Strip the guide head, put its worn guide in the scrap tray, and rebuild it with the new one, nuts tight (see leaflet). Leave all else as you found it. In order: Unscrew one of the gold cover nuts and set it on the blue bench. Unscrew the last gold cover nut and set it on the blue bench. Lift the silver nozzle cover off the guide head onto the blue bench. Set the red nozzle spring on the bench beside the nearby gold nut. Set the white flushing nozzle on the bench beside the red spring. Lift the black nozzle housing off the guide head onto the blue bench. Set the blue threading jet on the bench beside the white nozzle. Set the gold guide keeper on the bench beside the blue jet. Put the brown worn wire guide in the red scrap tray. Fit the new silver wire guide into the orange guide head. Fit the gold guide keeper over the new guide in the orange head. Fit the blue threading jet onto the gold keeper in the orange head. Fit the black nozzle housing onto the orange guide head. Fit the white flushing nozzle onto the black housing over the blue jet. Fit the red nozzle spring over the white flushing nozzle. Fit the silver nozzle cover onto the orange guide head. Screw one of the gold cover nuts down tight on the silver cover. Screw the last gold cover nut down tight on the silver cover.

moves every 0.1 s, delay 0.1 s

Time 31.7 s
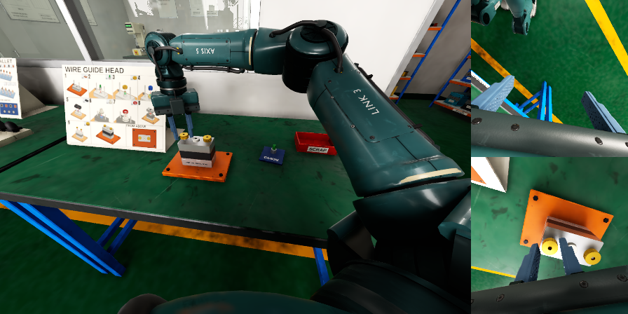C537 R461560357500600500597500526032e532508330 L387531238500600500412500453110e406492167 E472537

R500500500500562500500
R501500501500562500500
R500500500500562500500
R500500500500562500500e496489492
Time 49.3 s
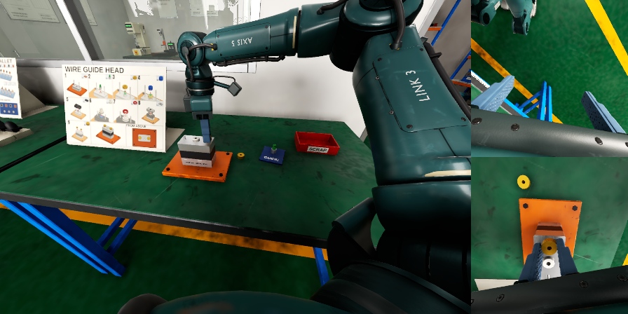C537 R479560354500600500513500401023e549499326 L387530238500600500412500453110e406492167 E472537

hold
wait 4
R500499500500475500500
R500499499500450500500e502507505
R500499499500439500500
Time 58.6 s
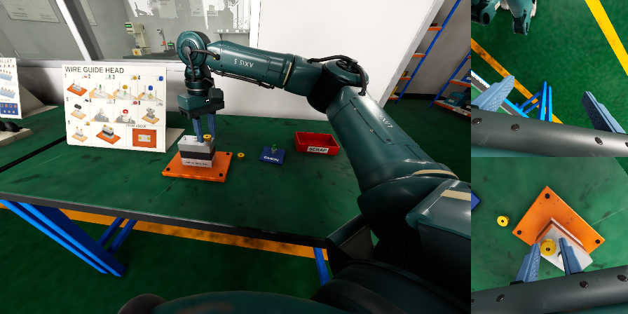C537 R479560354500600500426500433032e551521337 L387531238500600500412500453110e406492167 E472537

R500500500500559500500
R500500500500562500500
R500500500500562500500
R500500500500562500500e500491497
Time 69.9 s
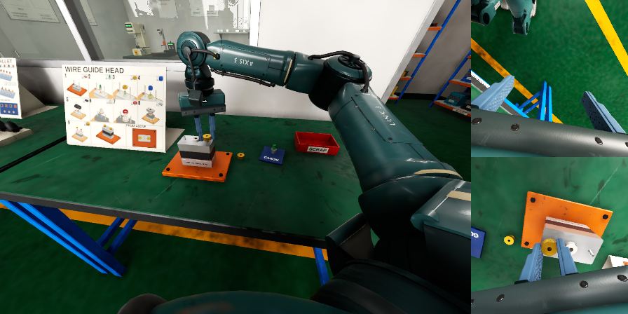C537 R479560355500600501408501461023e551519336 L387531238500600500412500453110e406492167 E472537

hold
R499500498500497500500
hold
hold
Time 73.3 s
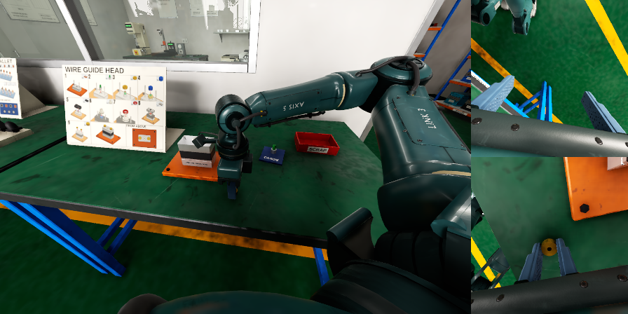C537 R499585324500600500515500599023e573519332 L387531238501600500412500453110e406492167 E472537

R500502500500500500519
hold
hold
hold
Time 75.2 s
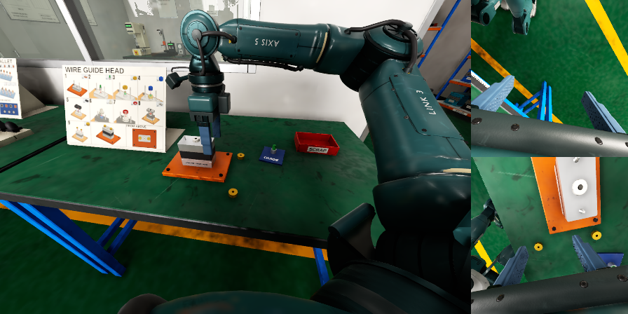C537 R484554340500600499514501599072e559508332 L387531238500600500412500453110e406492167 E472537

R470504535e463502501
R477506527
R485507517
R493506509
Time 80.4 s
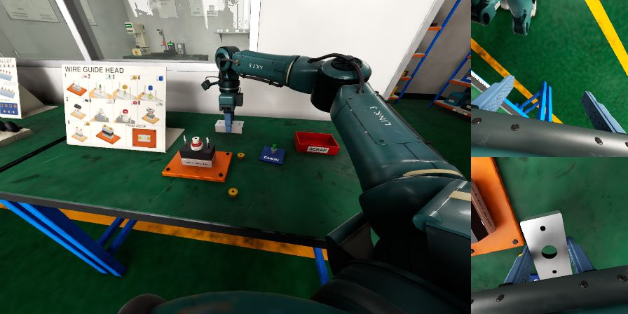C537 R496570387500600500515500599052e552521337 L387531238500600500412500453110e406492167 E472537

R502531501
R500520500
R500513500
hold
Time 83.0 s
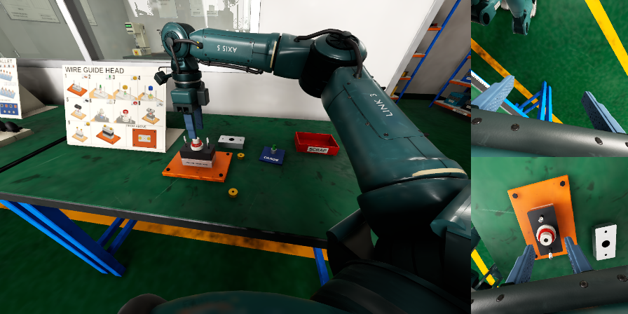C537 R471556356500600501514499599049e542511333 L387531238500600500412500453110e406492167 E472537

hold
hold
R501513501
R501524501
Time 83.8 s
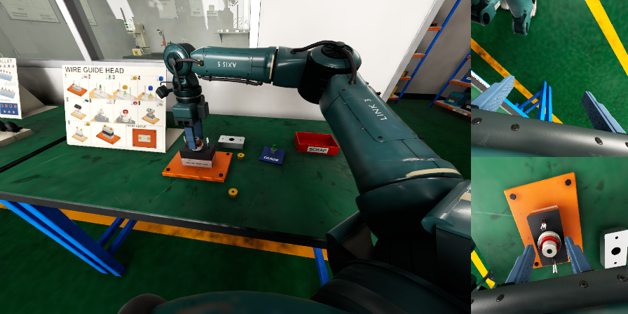C537 R471565356500600500514500599049e543515335 L387531238500600500412500453110e406492167 E472537

hold
R500500500500500500460
R500500500500500500460
R500500500500500500460
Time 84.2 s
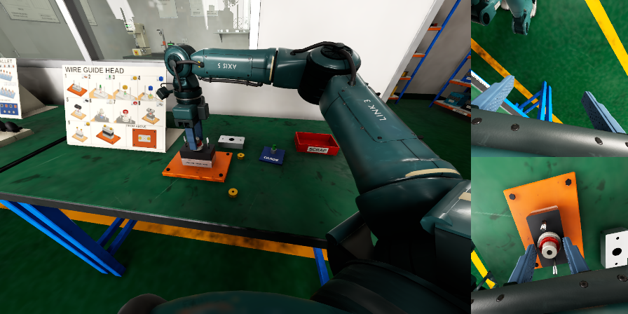C537 R471566356500600500515500599039e543515335 L387531238500600500412500453110e406492167 E472537

R500500500500500500465
hold
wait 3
R500493500
R500487500
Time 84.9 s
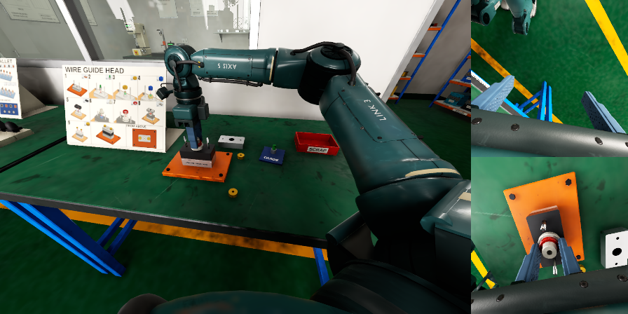C537 R471566356500600500514500599030e543515335 L387531238500600500412500453110e406492167 E472537

R500482500
R500483500e497489495
R500489500e498492496
hold
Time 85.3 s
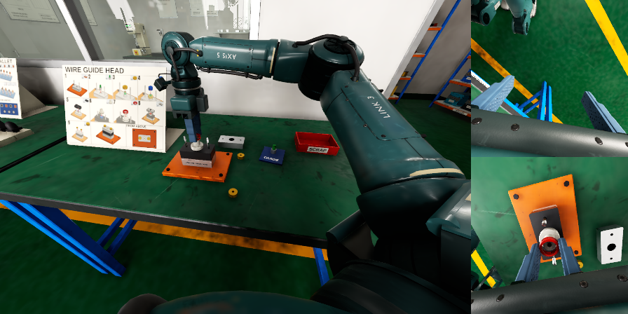C537 R471559356500600500514500599030e542512333 L387531238500600500412500453110e406492167 E472537

hold
hold
R503496492
R507493482
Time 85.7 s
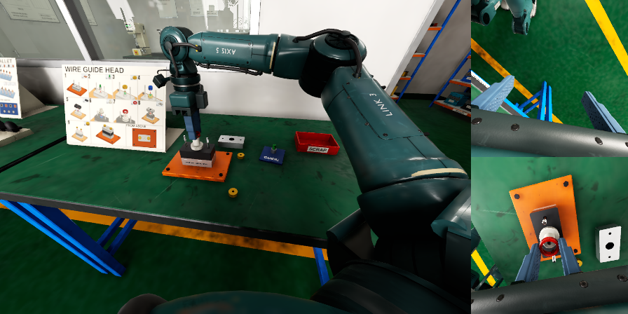C537 R471558355500600500514500599030e542511333 L387530238500600500412500453110e406492167 E472537

R514493468
R519496457499500500500
R522501451
R522507449
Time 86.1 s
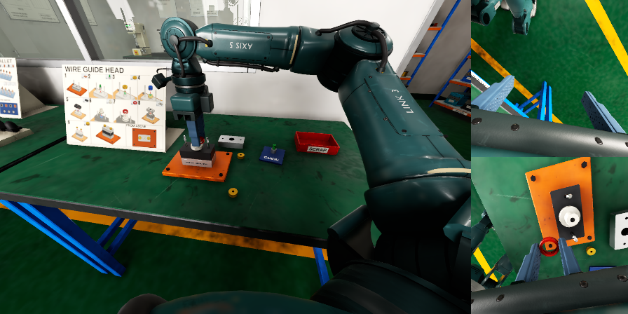C537 R477556341499600501514499599030e550509332 L387530238501600500412500453110e406492167 E472537

R519519454e520499498
R517531461
R513544472498500499500
R508550482
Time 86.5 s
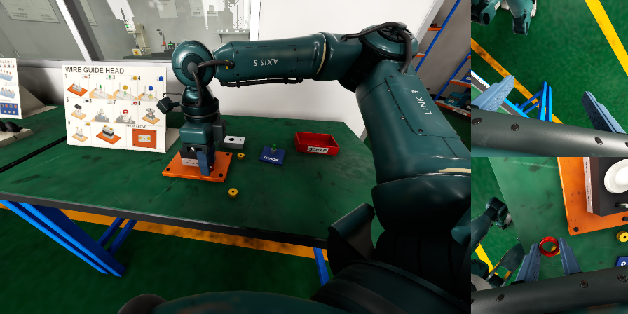C537 R485566323500600501514499599030e559509332 L387531238501600500412500453110e406492167 E472537

R504548490
R502540495
R501527498e498508503
R501516499
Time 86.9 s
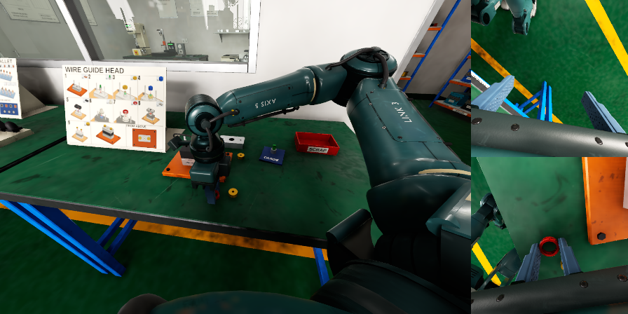C537 R486584320500600500515500599030e559516335 L387531238500600500412500453110e406492167 E472537

R500507500
R500503500500500500519
hold
hold
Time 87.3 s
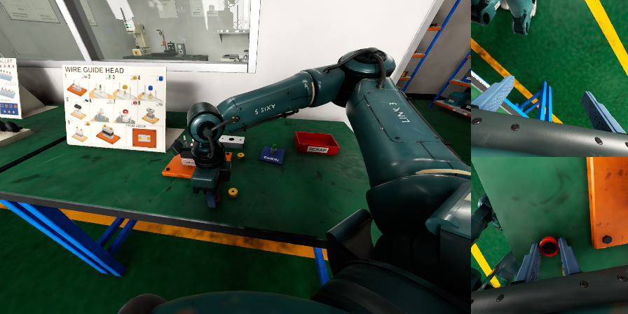C537 R486586320500600500514500599033e558517335 L387530238500600500412500453110e406492167 E472537

hold
hold
hold
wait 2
R500488504
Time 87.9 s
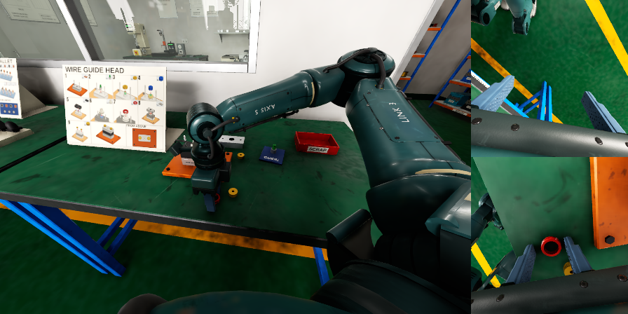C537 R486586319500600500514500599048e558517335 L387530238500600500412500453110e406492167 E472537

R499472507
R495460510
R493456515500500500490
R489459523
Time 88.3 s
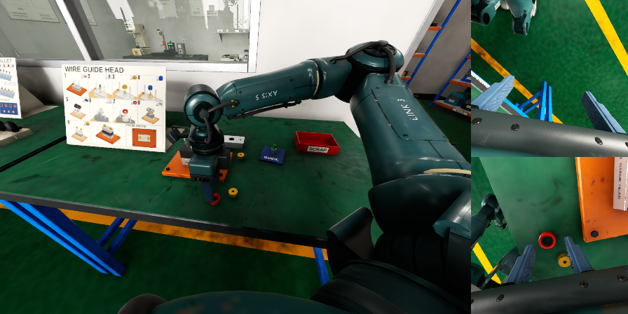C537 R486576321500600500515500599049e559514334 L387530238500600500412500453110e406492167 E472537

R486464530
R483472536e484491498
R482479540501500500500
R481485544
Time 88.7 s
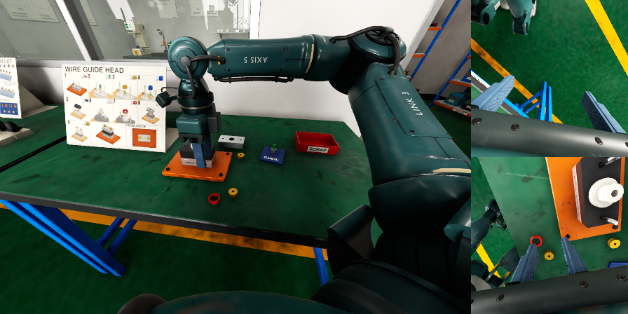C537 R480561333500600499514501599039e555509332 L387530238500600500412500453110e406492167 E472537

R481490544
R482495540
R485499533
R492500519
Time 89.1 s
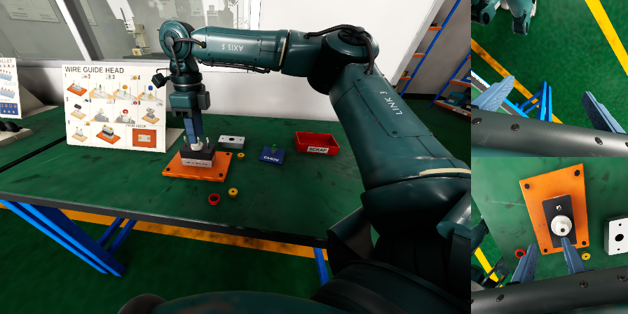C537 R472556351500600499515501599039e545510333 L387531238500600500412500453110e406492167 E472537

R497501507
R500500501
hold
R500502500
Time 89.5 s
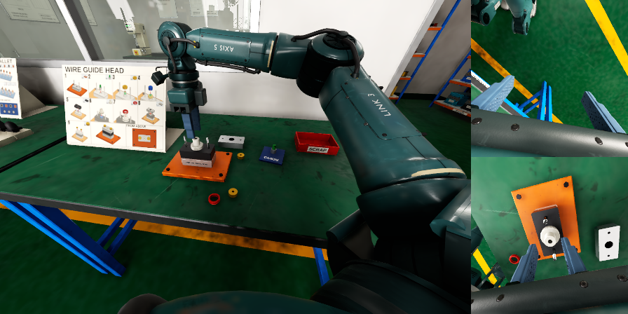C537 R470556355500600499514501599039e541511333 L387531238500600500412500453110e406492167 E472537

R500511500
R501521500
R502522501
R501516500
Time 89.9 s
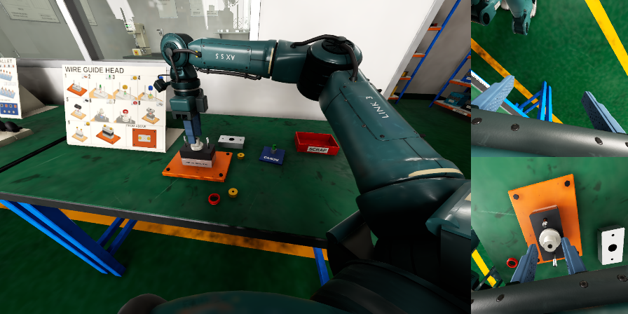C537 R471562355500600500515500599039e542513334 L387531238500600500412500453110e406492167 E472537

R500508500
hold
hold
R500500500500500500461
hold
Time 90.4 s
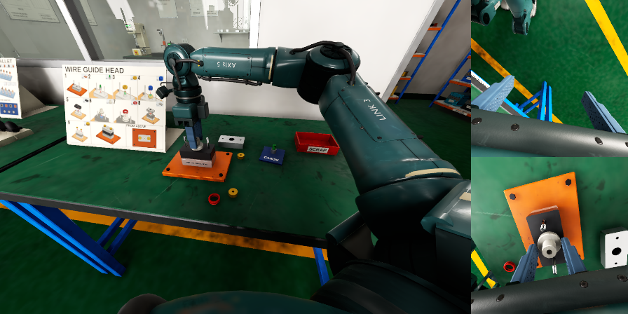C537 R471565356500600500515500599039e543515335 L387531238500600500412500453110e406492167 E472537

hold
hold
hold
hold
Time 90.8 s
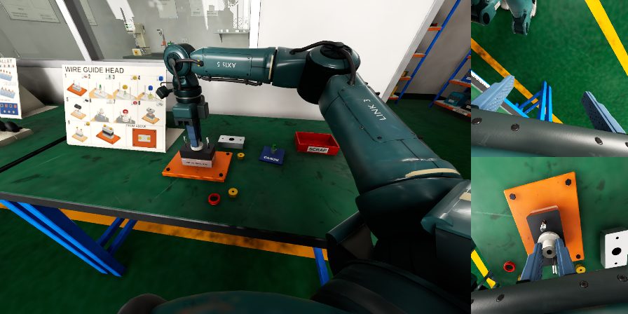C537 R471565356500600500515500599020e543515335 L387531238500600500412500453110e406492167 E472537

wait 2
R500496500
R500493500
R500490500
R500491500
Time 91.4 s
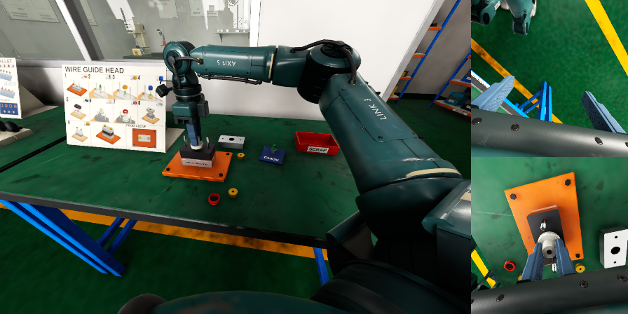C537 R471564356500600500515500599020e542514334 L387531238500600500412500453110e406492167 E472537

R500494500
hold
hold
hold
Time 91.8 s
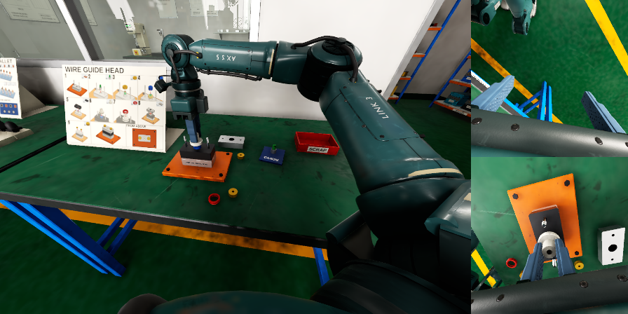C537 R471561356500600500515500599020e542513334 L387531238500600500412500453110e406492167 E472537

R500489500e499492496
R500479499
R500478493
R502486485
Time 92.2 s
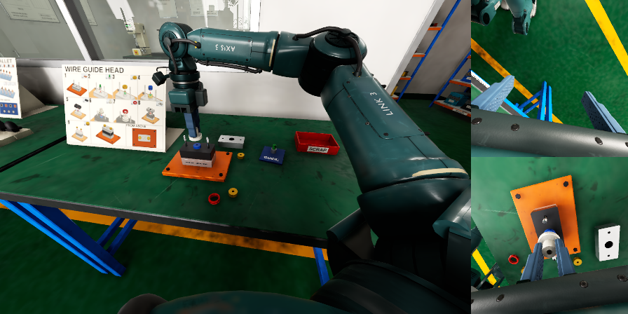C537 R471555355500600500514500599020e542510333 L387530238500600500412500453110e406492167 E472537

R504493472
R505498459
R506504453
R506510455
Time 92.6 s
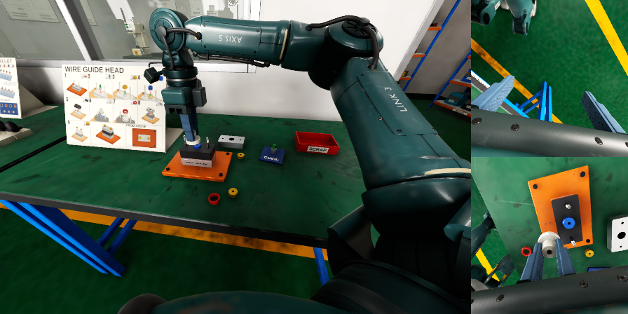C537 R472553342500600501514499599020e545507332 L387530238501600500412500453110e406492167 E472537

R505522462
R505535469e506506503
R504545478e503511506
R502548486e500516508
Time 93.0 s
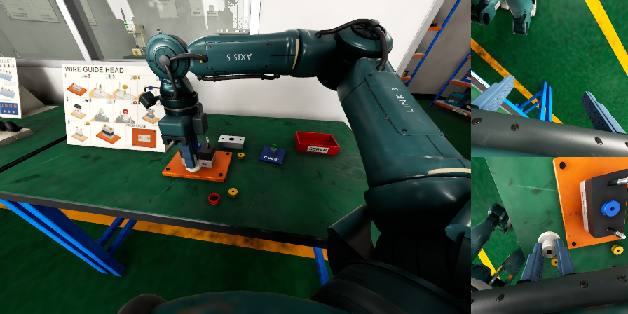C537 R474564327500600501514499599020e549508332 L387530238501600500412500453110e406492167 E472537

R501543493e498516507
R501536497e498514506
R500524499e498509504
R500515500
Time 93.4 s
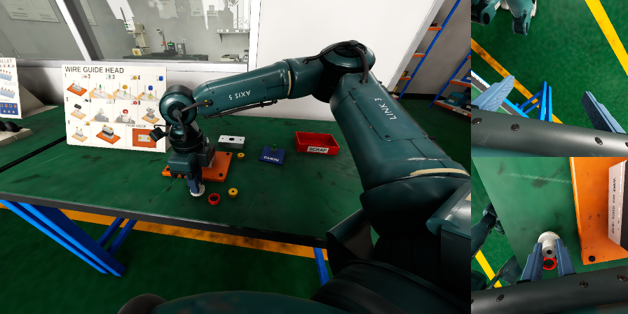C537 R475581324500600500514500599020e548514335 L387531238500600500412500453110e406492167 E472537

R500506500
R500503500500500500519
hold
hold
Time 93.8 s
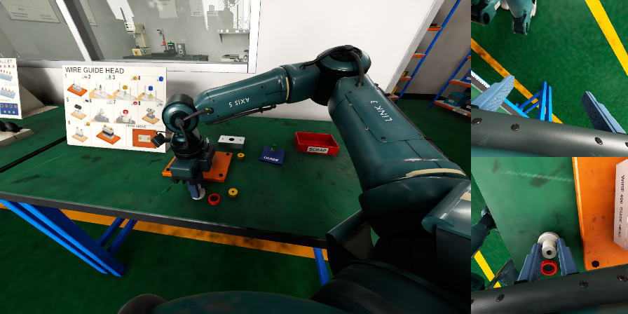C537 R475584324500600500515500599029e548516335 L387531238500600500412500453110e406492167 E472537

hold
hold
hold
R500485501
R500468502
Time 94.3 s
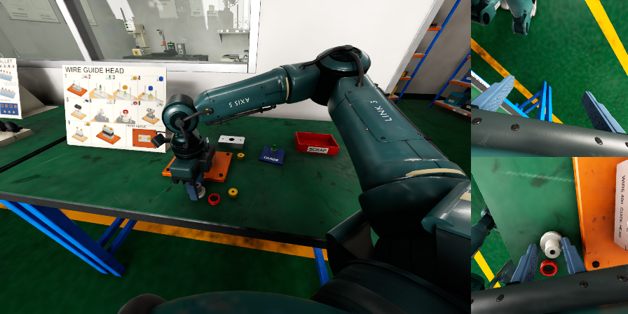C537 R475584324500600500514500599039e548516335 L387531238500600500412500453110e406492167 E472537

R499454506
R498451510500500500533
R497453517
R496459525
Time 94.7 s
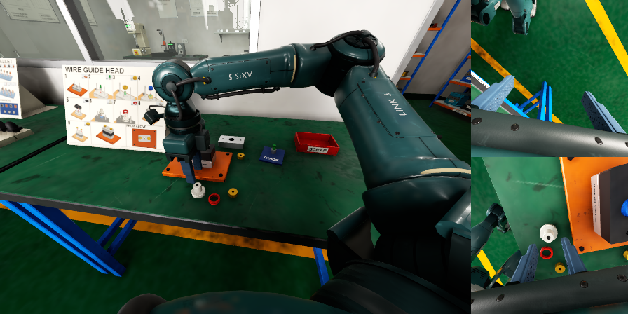C537 R475570326500600500515500599039e549510333 L387531238500600500412500453110e406492167 E472537

R495472534e493493496
R494485540e490498498
R493495545
R493501545
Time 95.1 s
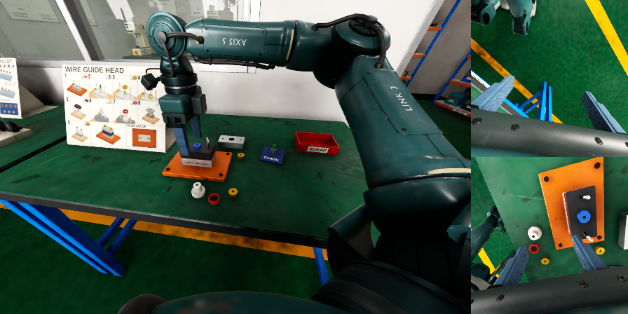C537 R473554340500600500515500599072e547507331 L387530238500600500412500453110e406492167 E472537

R495506536
R497508523
R499506511
hold
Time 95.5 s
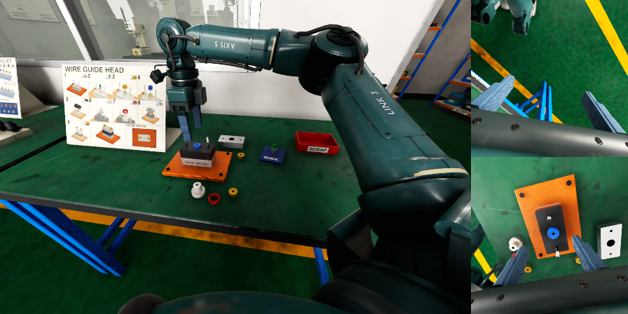C537 R470556354500600499515501599072e541510333 L387530238500600500412500453110e406492167 E472537

R500500501
hold
R500502500
R500513500
R501526501
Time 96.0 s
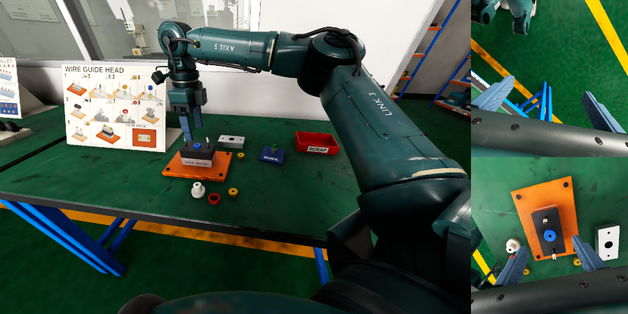C537 R470556355500600500515500599072e541511333 L387530238500600500412500453110e406492167 E472537

R501534501
R501534500
R500527499
R500518499
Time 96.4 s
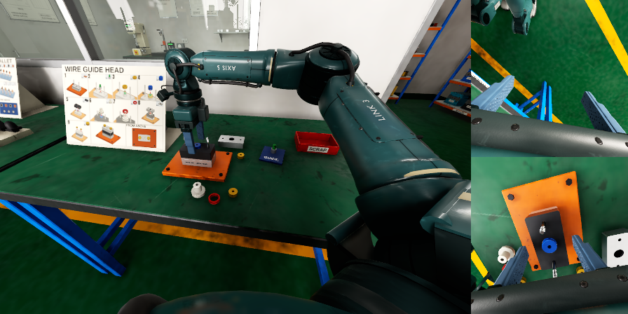C537 R471567356500600500515500599072e543516335 L387530238500600500412500453110e406492167 E472537

R500509500
hold
hold
R500499500500500500460
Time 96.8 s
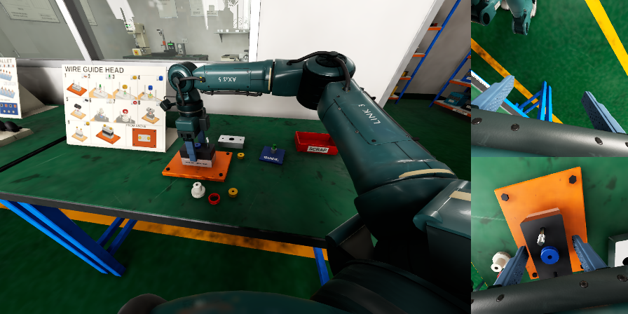C537 R471574356500600500515500599072e543518336 L387530238500600500412500453110e406492167 E472537

R500499500500500500460
R500500500500500500460
R500500500500500500460
R500500500500500500460
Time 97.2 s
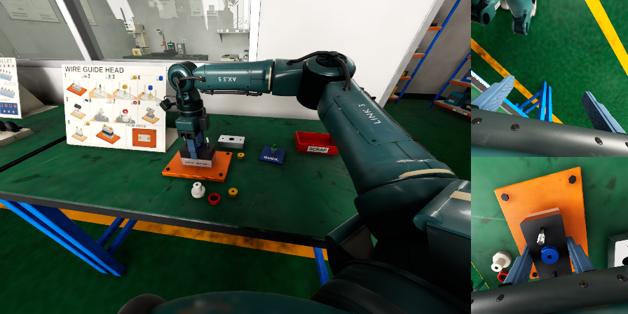C537 R471574356500600500515500599052e543518336 L387530238500600500412500453110e406492167 E472537

R500500500500500500490
R500500500500500500490
R500500500500500500490
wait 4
R500491500
R500481500
R499469500e499484494
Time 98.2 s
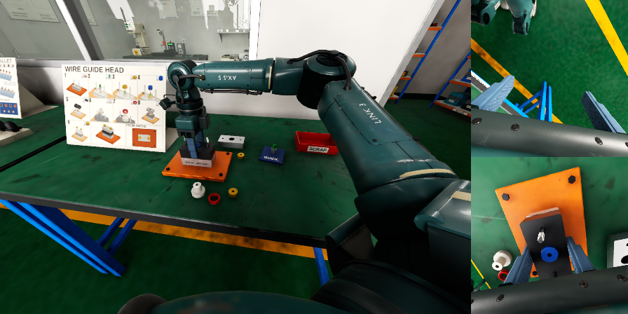C537 R471571356500600500515500599052e543518336 L387530238500600500412500453110e406492167 E472537

R500463500
R500465500
R500473500
R500485500
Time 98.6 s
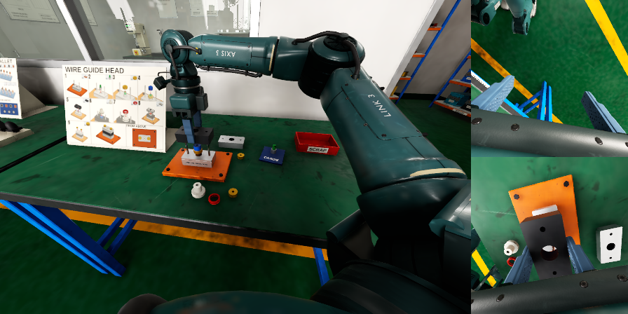C537 R471558356500600500515500599052e542512333 L387531238500600500412500453110e406492167 E472537

hold
hold
hold
R506497498
R515493495
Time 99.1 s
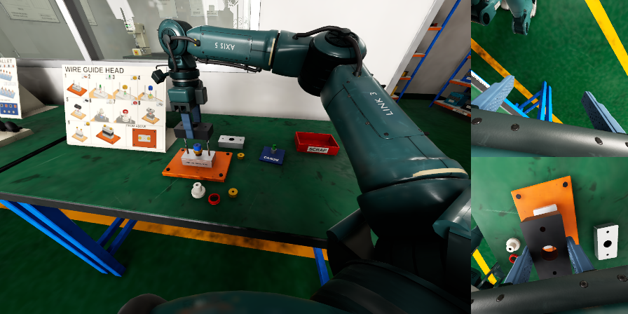C537 R471556356500600500515500599052e541510333 L387531238500600500412500453110e406492167 E472537

R528492491
R539495488
R546498486
R549501485
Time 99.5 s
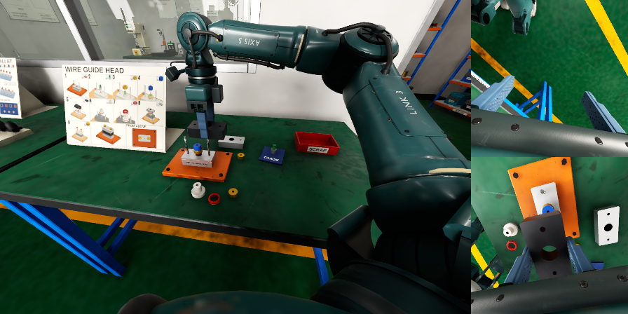C537 R484553352500600501515499599052e553509332 L387531238501600500412500453110e406492167 E472537

R548508484499500500500
R545516485
R537528488e539515492
R529538491e531517493
